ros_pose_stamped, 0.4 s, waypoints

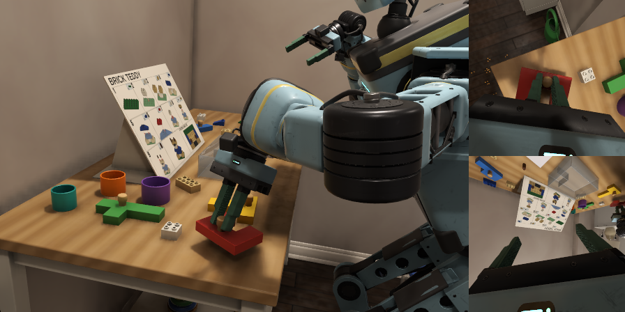R 356 -338 329, 73 46 -51, -64 73 -25, 110. L 421 355 68, 24 36 -90, 83 -56 0, 19. Base. Camera 289 954 395, 18 -93 -32, -97 -22 7
right_pose: {position: {x: 0.3556, y: -0.3377, z: 0.3289}, orientation: {x: -0.363, y: 0.791, z: 0.064, w: 0.489}}
right_gripper: {position: 0.1100}
left_pose: {position: {x: 0.4207, y: 0.3549, z: 0.0682}, orientation: {x: -0.861, y: -0.458, z: -0.195, w: 0.105}}
left_gripper: {position: 0.0185}
base: {forward: 0.0000, left: 0.0000, turn_left: 0.000}

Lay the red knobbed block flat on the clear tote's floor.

right_pose: {position: {x: 0.3557, y: -0.3381, z: 0.3289}, orientation: {x: -0.363, y: 0.791, z: 0.064, w: 0.489}}
left_pose: {position: {x: 0.4478, y: 0.2790, z: 0.1182}, orientation: {x: -0.897, y: -0.381, z: -0.205, w: 0.089}}
left_gripper: {position: 0.0000}
base: {forward: -0.0004, left: 0.0004, turn_left: 0.000}
